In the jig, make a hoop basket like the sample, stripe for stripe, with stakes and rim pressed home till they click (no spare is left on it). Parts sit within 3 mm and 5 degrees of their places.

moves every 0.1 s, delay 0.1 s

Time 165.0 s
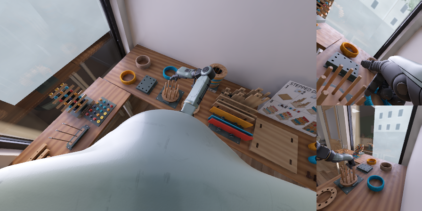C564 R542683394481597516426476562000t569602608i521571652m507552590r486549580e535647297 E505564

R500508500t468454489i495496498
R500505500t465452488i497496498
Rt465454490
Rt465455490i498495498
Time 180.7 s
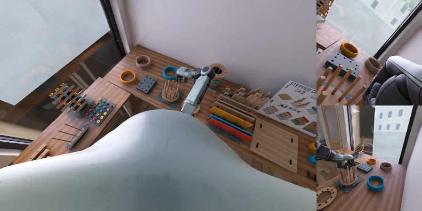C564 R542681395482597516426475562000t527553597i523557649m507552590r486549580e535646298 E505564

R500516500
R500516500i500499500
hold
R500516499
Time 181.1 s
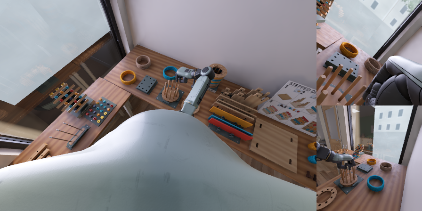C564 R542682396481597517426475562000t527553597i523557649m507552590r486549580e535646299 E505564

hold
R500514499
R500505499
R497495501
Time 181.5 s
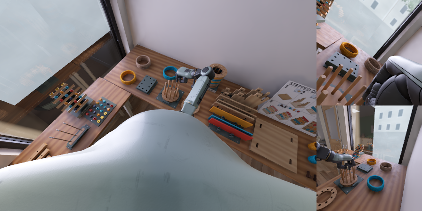C564 R542681395482597516426475562000t527553597i523558649m507552590r486549580e535646298 E505564

R485493508
R475495514i500501500
R481501510
R493507503
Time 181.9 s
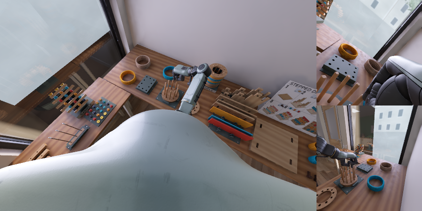C564 R535680398482597515426476562000t527553597i523557649m507552590r486549580e532646300 E505564

R500510500
R502511500
R501514499
R499516499i499503501
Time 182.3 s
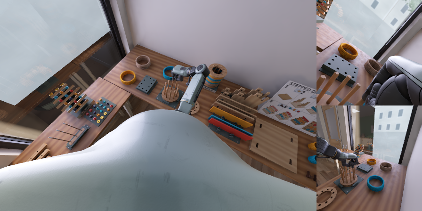C564 R535682399481597517426475562000t527552597i523556648m507552590r486549580e532646300 E505564

R499516500i499503501
Ri499504501
Ri499503501
hold
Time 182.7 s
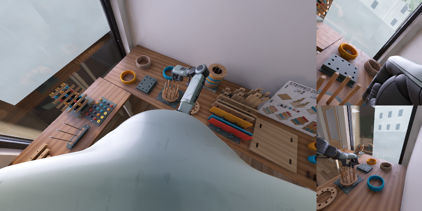C564 R535682400481597517426475562000t527553597i523557649m507552590r486549580e532646300 E505564

R500514500
R500505500
R498495500
R484493499
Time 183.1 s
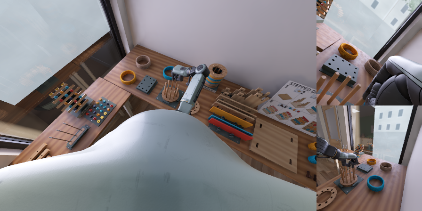C564 R534681398482597516426476562000t527553597i523559649m507552590r486549580e531646299 E505564

R471495497
R478501496i500499500
R492507498i500498499
R500511500
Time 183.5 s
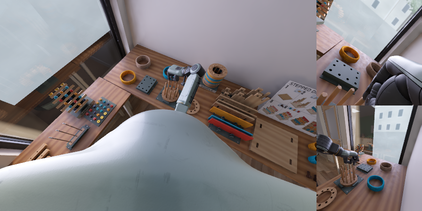C564 R526681398482597516426476563000t527553597i523558649m507552590r486549580e528649297 E505564

R502511501i500498499
R501514500i500503501
R499516500
R499516500i499504502
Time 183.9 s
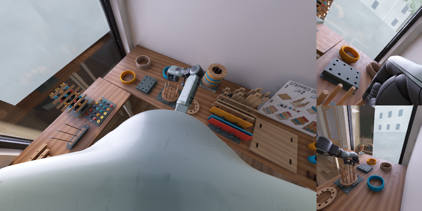C564 R526682399481597517426475562000t527553597i524556648m507552590r486549580e527649298 E505564

Ri499505502
hold
Ri500501500
R500515500
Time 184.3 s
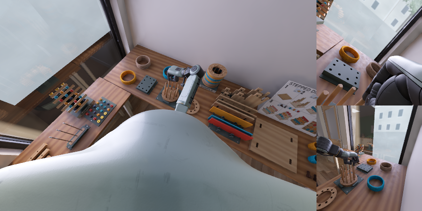C564 R526682399481597517426475562000t527553597i523557649m507552590r486549580e527649298 E505564

R500509500i500499500
R502501500i499504501
R507487499
R513473497i500502500
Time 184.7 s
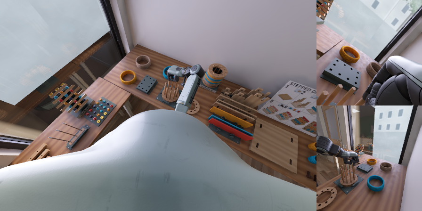C564 R527679397482597515426476563000t527553597i523560649m507552590r486549580e528649297 E505564

R526474494i500498500
R535485492i500499500
R531493494i500498500
R520496496
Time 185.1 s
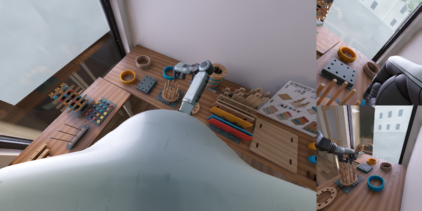C564 R540671395482597516426476562000t527553597i523558649m507552590r486549580e534646299 E505564

R509498498
hold
R499500500
hold
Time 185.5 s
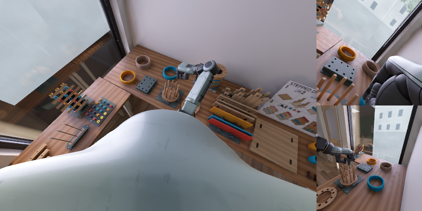C564 R542671394482597516426476562000t527553597i523558649m507552590r486549580e536645299 E505564

hold
B502500504
B505500511
B509500519
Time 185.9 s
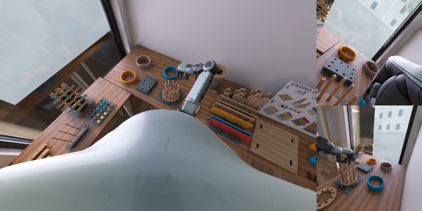C564 R542671394482597516426476562000t527553597i523558649m507552590r486549580e535645300 E505564

B513500527
R499501502 B516500534
B519501541
R499501500 B521501546
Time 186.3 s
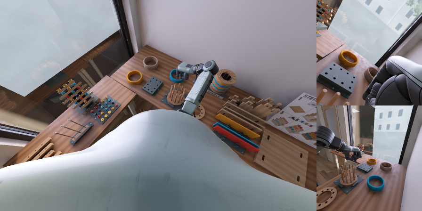C564 R542671394482597516426476562000t527553597i523558649m507552590r486549580e535645299 E505564

B524501550
R499500500 B526501555
R499500501 B528502560
B529502563
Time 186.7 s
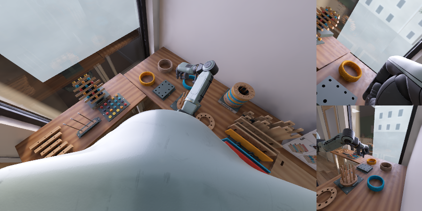C564 R541671394482597516426476562000t527553597i523558649m507552590r486549580e535645299 E505564

B531502564
B531502564
B531502565
B530502563
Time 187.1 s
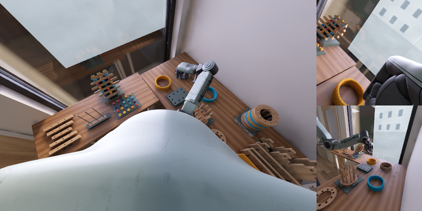C564 R541671394482597515426476562000t527553597i523558649m507552590r486549580e535645299 E505564

B530502562
B529502560
B527502556
B524502551
